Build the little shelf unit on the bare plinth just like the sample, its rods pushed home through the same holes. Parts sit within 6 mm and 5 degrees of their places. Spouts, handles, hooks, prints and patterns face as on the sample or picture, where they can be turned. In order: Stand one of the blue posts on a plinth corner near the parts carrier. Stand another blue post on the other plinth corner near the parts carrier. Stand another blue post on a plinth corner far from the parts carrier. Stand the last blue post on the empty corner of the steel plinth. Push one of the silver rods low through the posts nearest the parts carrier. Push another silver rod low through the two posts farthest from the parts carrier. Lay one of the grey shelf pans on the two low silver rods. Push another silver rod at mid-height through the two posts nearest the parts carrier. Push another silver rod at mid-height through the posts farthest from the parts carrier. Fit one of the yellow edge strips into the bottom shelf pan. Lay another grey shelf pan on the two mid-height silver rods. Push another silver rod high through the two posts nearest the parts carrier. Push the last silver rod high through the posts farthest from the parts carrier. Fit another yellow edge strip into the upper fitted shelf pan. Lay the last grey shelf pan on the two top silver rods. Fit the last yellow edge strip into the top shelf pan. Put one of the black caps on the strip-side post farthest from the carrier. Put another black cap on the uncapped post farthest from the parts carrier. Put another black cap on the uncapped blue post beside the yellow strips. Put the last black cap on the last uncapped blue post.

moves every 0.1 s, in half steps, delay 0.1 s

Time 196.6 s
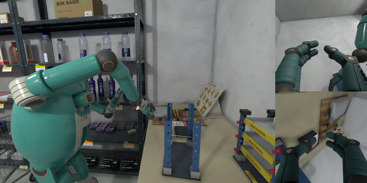C512 R523589494547558566495427568022t500480645i512519647m488519647e468499412 L468553512547417469486527405012t500515645i512486646m488486647e385585576

hold
R494502484496504502500i500499500m500499500
R487504464494508504500t500504499i500496499m500497499
R477506443490512504500t500500501i500499500m500499500
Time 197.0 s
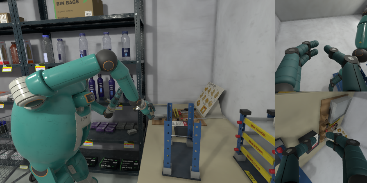C512 R522589491548560564497428569021t500480645i512519647m488519647e467497412 L469553512547417469486527405012t500515645i512486646m488486647e385585576

R468510423486516506500t500503499i500497499m500497499
R466510411484518508500t500499500i500501500m500500501
R466512407482520508500
R464514407482520508500i500501500m500501500
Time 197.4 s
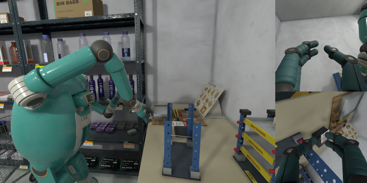C512 R516591474552568552509435576018t500482645i512517646m488517647e462486412 L468553512547417469486527405012t500515645i512486646m488486647e385585576

R464514409482520508500
R466512411484520508500
R470510419484518508500e486476492
R474510439488514506500e490484496
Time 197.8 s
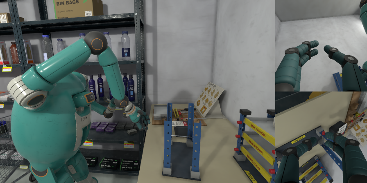C512 R509594453554576535524446581019t500481645i512518646m488517646e458479411 L468553512547417469486527405012t500515645i512486646m488486647e385585576

R483506460492508504500e492488500
R491502480
R498502494
hold
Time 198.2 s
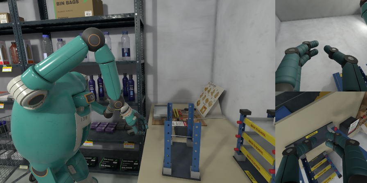C512 R506596445554579528530451582019t500481645i512518646m488517646e457478411 L468553512547417469486527405012t500515645i512486646m488486647e385585576

hold
hold
B501500504
B503501512
B506502521
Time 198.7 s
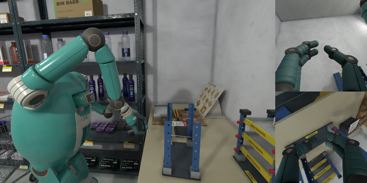C512 R506595447553579529528451582019t500481645i512518646m488517646e458478412 L468552513548417470488527405012t500515645i512486646m488486647e384585576

B508503530
B511504538
B513505546
B514505553
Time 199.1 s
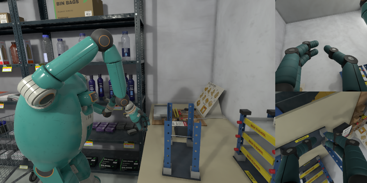C512 R511596461550579535519451585019t500481645i512518646m488517646e467478421 L466553522551417475498527404012t500515645i512486646m488486647e375585576

B515506560
B517506565
B519507569
B520508574
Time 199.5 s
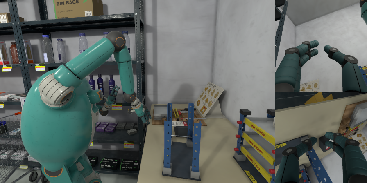C512 R515595487542579544502451587019t500481645i512518646m488517646e480478439 L459552538555417486517527405012t500515645i512486646m488486647e359584573

B520508577
B521508580
B522509582
B522509583
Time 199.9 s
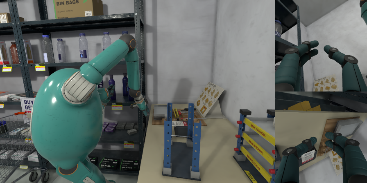C512 R514595514532579552484451586019t500481645i512518646m488517646e488478457 L448552553556417497536527411012t500515645i512486646m488486647e346584568

B521509581
B521508579
B521508578
B520508576
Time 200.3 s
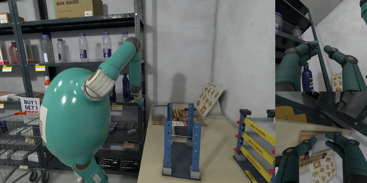C512 R504595550517579558461451578019t500481645i512518646m488517646e495478491 L430553568555417513559527424012t500515645i512486646m488486647e326584553

B519508571
B517507565
B516506559
B514505554
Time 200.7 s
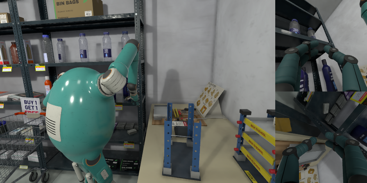C512 R492596571506580560448451570019t500481645i512518646m488517646e494478509 L416553576552417523572527436012t500515645i512486646m488486647e317584544

B512504547
B510504539
B509503531
B506502523
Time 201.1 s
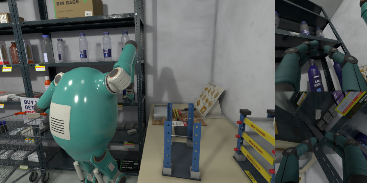C512 R480596586497579561438451562019t500481645i512518646m488517646e490478527 L404553580548417530580527447012t500515645i512486646m488486647e310585532

B504501514
B502500506
hold
hold
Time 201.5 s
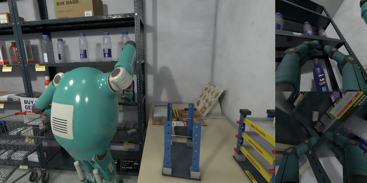C512 R478596588496579561437451560019t500481645i512518646m488517646e490478530 L402553580547417531582527449012t500515645i512486646m488486647e309585530

hold
hold
R516500496498504498500e516498496
R538500489494508498500e536498489
R562500482488512496500e560498480
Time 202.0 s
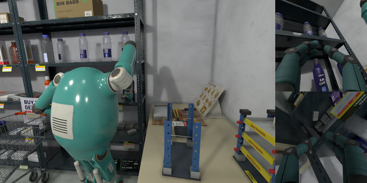C512 R480596587497580560438452562019t500481645i512518646m488517646e493478529 L402553580547417531582527449012t500515645i512486646m488486647e309585530

R581498478486516494500e573498472
R593502474484518494500e579502468
R597498474484518492500e577502462
R599500471482518492500e571506462
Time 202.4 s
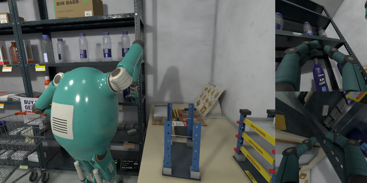C512 R496595583506585552443460572019t500481645i512518646m488517646e506478524 L402553580547417531582527449012t500515645i512486646m488486647e309585530

R599500471482518494500e565508460
R599502469482520494500e563512460
R599498471482520496500e557514461
R597504468480518499500e559522461
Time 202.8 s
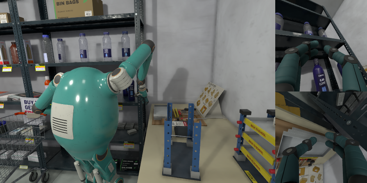C512 R520595577518591538454474585019t500481645i512518646m488517646e524481513 L402553580547417531582527449012t500515645i512486646m488486647e309585530

R597498470482518498500e571532448
R599502467482518500500e577548444
R601500467482518500500e571554446
R599500469482518500500e559556453
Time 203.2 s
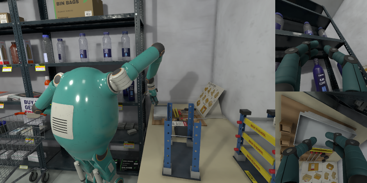C512 R542595570522595522467486593019t500481645i512518646m488517646e540490502 L402552580547417531582527449012t500515645i512486646m488486647e309585530

R597502470480520501500e549558463
R599496469482520498500e539556469
R599502467482518498500e528550481
R599498469482518500500
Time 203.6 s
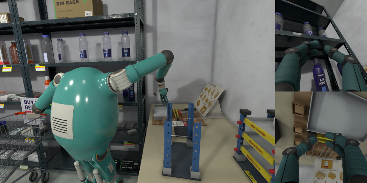C512 R564596563524597505481500598019t500481645i512518646m488518646e549502495 L402553580547417531582527449012t500515645i512486646m488486647e309585530

R599506469480520501500
R593526474478522501500
R581548478476526503500
R556568487478526505500
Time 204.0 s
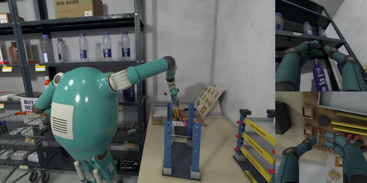C512 R584599557521597486497515599019t500481645i512518646m488518646e549514502 L402553580547417531582527449012t500515645i512486646m488486647e309585530

R530576495480522505500
R512564502486516502500
R506546502492510500500
R504522502496506500500
